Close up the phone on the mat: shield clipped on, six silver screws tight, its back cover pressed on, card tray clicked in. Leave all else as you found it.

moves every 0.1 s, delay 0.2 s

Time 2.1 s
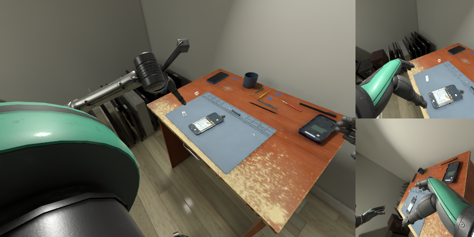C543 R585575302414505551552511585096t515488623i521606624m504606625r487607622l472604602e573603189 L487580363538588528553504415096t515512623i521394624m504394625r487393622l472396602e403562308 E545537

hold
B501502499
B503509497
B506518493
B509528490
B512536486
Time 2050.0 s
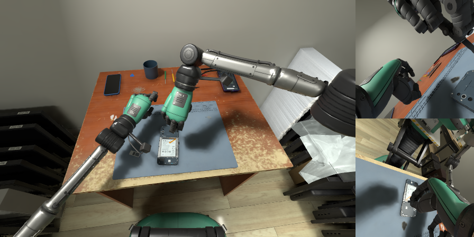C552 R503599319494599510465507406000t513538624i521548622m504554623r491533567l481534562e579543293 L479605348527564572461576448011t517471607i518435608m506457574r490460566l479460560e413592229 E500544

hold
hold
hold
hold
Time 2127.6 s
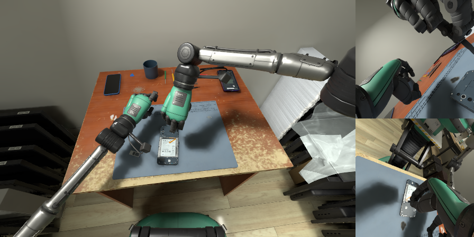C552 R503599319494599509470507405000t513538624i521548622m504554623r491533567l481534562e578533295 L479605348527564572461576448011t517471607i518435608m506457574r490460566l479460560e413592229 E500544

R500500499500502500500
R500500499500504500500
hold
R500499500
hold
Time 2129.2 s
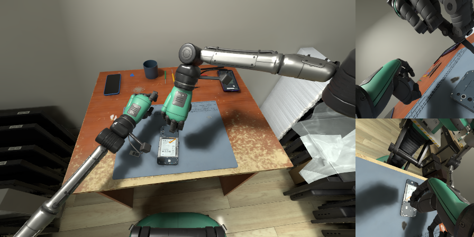C552 R503599319494599510467507406000t513538624i521548622m504554623r491533567l481534562e578533295 L479605348527564572461576448011t517471607i518435608m506457574r490460566l479460560e413592229 E500544

R500500500500504500500
R500500500500503500500
hold
hold
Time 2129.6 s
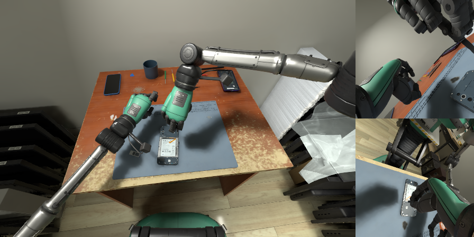C552 R503599319495599510462507408000t513538624i521548622m504554623r491533567l481534562e580533294 L479605348527564572461576448011t517471607i518435608m506457574r490460566l479460560e413592229 E500544

hold
R500500500500502500500
R500500499500503500500
R500500499500503500500
hold
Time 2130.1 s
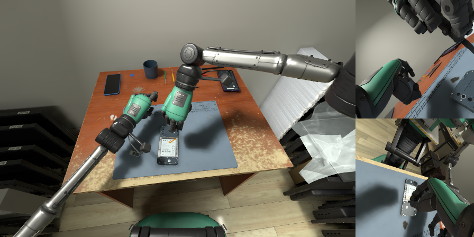C552 R503599318495599510460507409000t513538624i521548622m504554623r491533567l481534562e580534294 L479605348527564572461576448011t517471607i518435608m506457574r490460566l479460560e413592229 E500544

hold
hold
R500500500
hold
hold
R500500500
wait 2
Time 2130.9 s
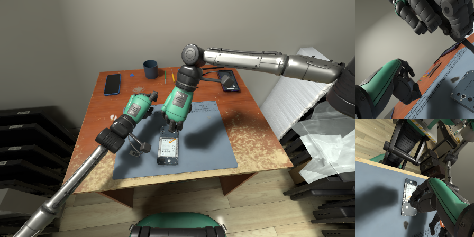C552 R503599318495599510459507409000t513538624i521548622m504554623r491533567l481534562e580534294 L479605348527564572461576448011t517471607i518435608m506457574r490460566l479460560e413592229 E500544

R500501500
hold
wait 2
R500500500500503500500
R500500500500506500500
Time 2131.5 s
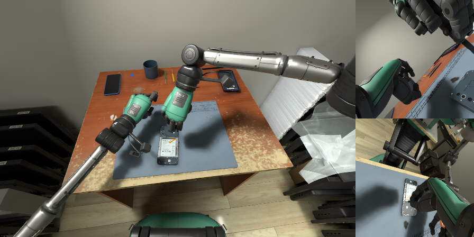C552 R503599319495599510458507409000t513538624i521548622m504554623r491533567l481534562e580534294 L479605348527564572461576448011t517471607i518435608m506457574r490460566l479460560e413592229 E500544

R500501499500510500500
R500501499500512500500
R500500499500513500500e509496497
R499500500499513500500
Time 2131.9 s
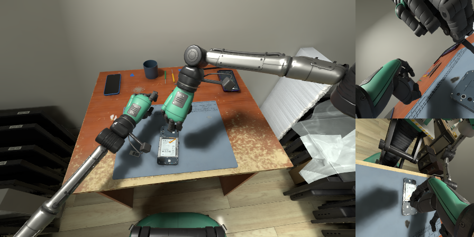C552 R503599318496599511448507415000t513538624i521548622m504554623r491533567l481534562e583534293 L479605348527564572461576448011t517471607i518435608m506457574r490460566l479460560e413592229 E500544

R499500499499513500500
R499501499500513500500
R500500499500511500500
R500500500500508500500
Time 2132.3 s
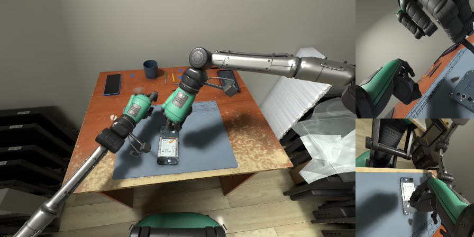C552 R503599318498599511433507426000t513538624i521548622m504554623r491533567l481534562e586533292 L479605348527564572461576448011t517471607i518435608m506457574r490460566l479460560e413592229 E500544

R500500500500505500500
hold
hold
R500501500500504500500
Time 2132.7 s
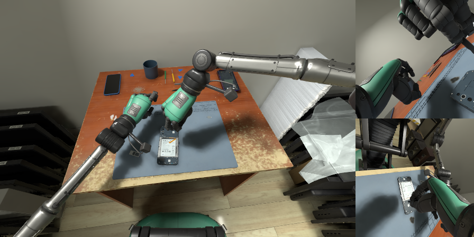C552 R503599318499599511428507431000t513538624i521548622m504554623r491533567l481534562e588533291 L479605348527564572461576448011t517471607i518435608m506457574r490460566l479460560e413592229 E500544

R500501500500509500500
R500500499500514500500
R499500499500518500500e509493496
R498500499499519500500
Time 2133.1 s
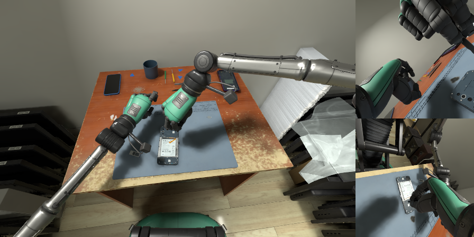C552 R503599318500599511421507440000t513538624i521548622m504554623r491533567l481534562e590532290 L479605348527564572461576448011t517471607i518435608m506457574r490460566l479460560e413592229 E500544

R498500500499519500500
R499501500500519500500
R499501500500520499500
R499500499500519500500
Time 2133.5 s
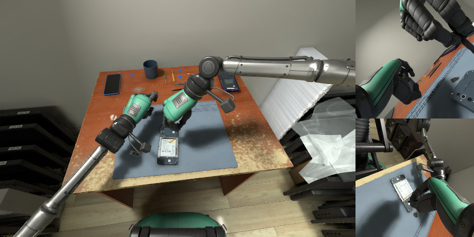C552 R502599318504599510406507466000t513538624i521548622m504554623r491533567l481534562e594530288 L479605348527564572461576448011t517471607i518435608m506457574r490460566l479460560e413592229 E500544

R498500499500519500500e505489497
R498501500500519500500
R498500500500519500500
R499500500500516500500
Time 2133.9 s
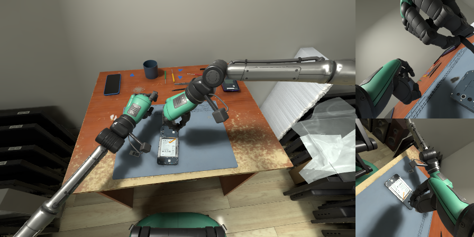C552 R502599317506599508401507489000t513538624i521548622m504554623r491533567l481534562e596526287 L479605348527564572461576448011t517471607i518435608m506457574r490460566l479460560e413592229 E500544

R499500500500513500500
hold
R500501500500503500500
hold
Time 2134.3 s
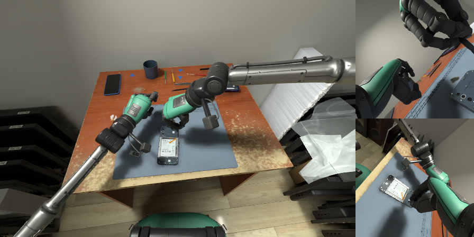C552 R501599317508599507401507507000t513538624i521548622m504554623r491533567l481534562e596524287 L479605348527564572461576448011t517471607i518435608m506457574r490460566l479460560e413592229 E500544

hold
R500500500
R500500500499502500500
R499500500499507500500
R499501500500512500500e497492501
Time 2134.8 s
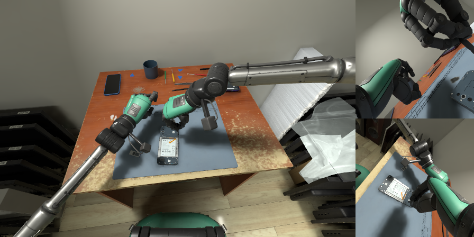C552 R501599317508599507401507508000t513538624i521548622m504554623r491533567l481534562e596523287 L479605348527564572461576448011t517471607i518435608m506457574r490460566l479460560e413592229 E500544

R499500500500516500500
R499500500500518499500
R499501500500519499500
R499501501500519500500
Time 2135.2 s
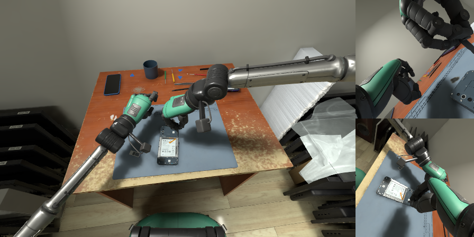C552 R501599317509599504404508528000t513538624i521548622m504554623r491533567l481534562e596521287 L479605348527564572461576448011t517471607i518435608m506457574r490460566l479460560e413592229 E500544

R499501501500520500500
R499500501499520500500
R499500501500520500500e496501503
R499500501500519500500
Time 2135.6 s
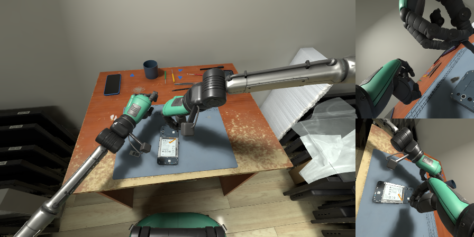C552 R501599318510599502414508550000t513538624i521548622m504554623r491533567l481534562e595521288 L479605348527564572461576448011t517471607i518435608m506457574r490460566l479460560e413592229 E500544

R499500501500519500500
R499500501499518500500
R499501501500515500500
R499501500500510500500
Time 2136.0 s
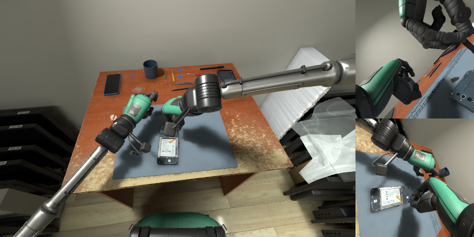C552 R500599318510599499430508571000t513538624i521548622m504554623r491533567l481534562e592522289 L479605348527564572461576448011t517471607i518435608m506457574r490460566l479460560e413592229 E500544

hold
hold
hold
R501500500500505499500
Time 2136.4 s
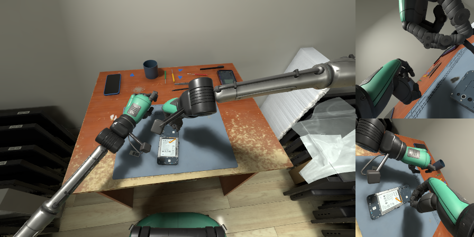C552 R500599318510599498439508579000t513538624i521548622m504554623r491533567l481534562e591523290 L479605348527564572461576448011t517471607i518435608m506457574r490460566l479460560e413592229 E500544

R500500501500510499500
R499501501500514500500e490500505
R499501501499517500500
R500500501499519500500
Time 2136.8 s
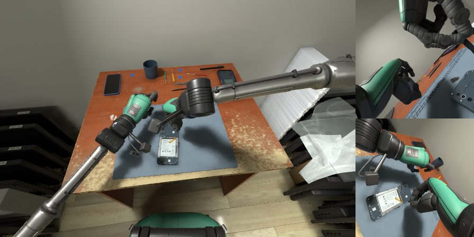C552 R500599318510599497446508584000t513538624i521548622m504554623r491533567l481534562e589523291 L479605348527564572461576448011t517471607i518435608m506457574r490460566l479460560e413592229 E500544

R500500501500519500500
R500501502500519500500
R500501502500519500500
R500501501499520499500
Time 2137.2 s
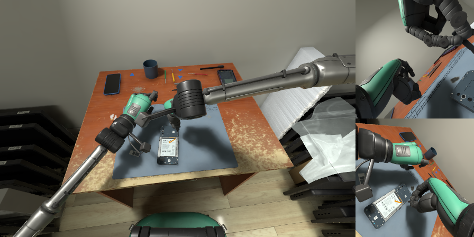C553 R500599319509599494473509596000t513538624i521548622m504554623r491533567l481534562e585524293 L479604348527564572461576448011t517471607i518435608m506457574r490460566l479460560e413592229 E500544

R500500501499519499500e485501505
R500500501500519500500
R501501501500519500500
R500501501500516500500
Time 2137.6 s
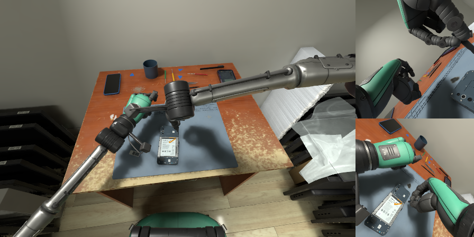C552 R500599319507599491499509600000t513538624i521548622m504554623r491533567l481534562e579525295 L479604348527563573461576448011t517471607i518435608m506457574r490460566l479460560e413592229 E500544

R500501501499513499500
hold
R500500500500503500500
hold
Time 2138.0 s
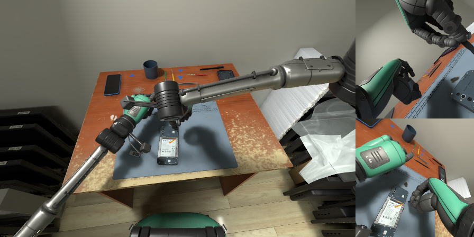C552 R500599320506599489517510598000t513538624i521548622m504554623r491533567l481534562e575528296 L479605348527564572461576448011t517471607i518435608m506457574r490460566l479460560e413592229 E500544

hold
hold
R500501500500504500500
R501501500500508500500
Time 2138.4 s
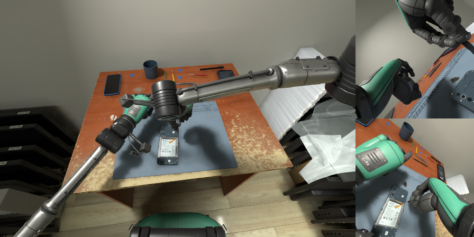C552 R500599320505599490519509598000t513538624i521548622m504554623r491533567l481534562e575528296 L479605348527564572461576448011t517471607i518435608m506457574r490460566l479460560e413592229 E500544

R501501500500513500500e491501502
R501501500499517500500
R500501501499519499500
R500501501499519499500
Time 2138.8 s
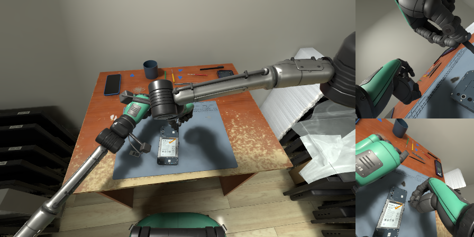C552 R500599320503599488538510592000t513538624i521548622m504554623r491533567l481534562e573528297 L479605348527564572461576448011t517471607i518435608m506457574r490460566l479460560e413592229 E500544

R500501501500518500500
R501501501500518500500
R501501500500519500500
R501501500499519500500e489504502
